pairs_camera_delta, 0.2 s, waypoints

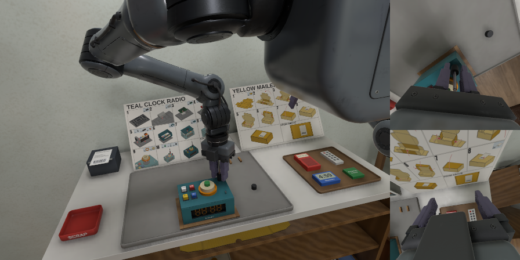R 453 -114 950, 1 65 76, 98 -17 13, 94. L 81 146 745, 10 90 42, 81 17 -56, 26. Base. Camera 557, -10 -90 -42

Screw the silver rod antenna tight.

R: position x=-1 y=+0 z=+0 rotation rx=-0.5 ry=+0.3 rz=-0.2 | L: position x=-1 y=+0 z=-1 rotation rx=-2.7 ry=-24.3 rz=-11.3 | base forward=+0 left=+0 turn_left=+0.0
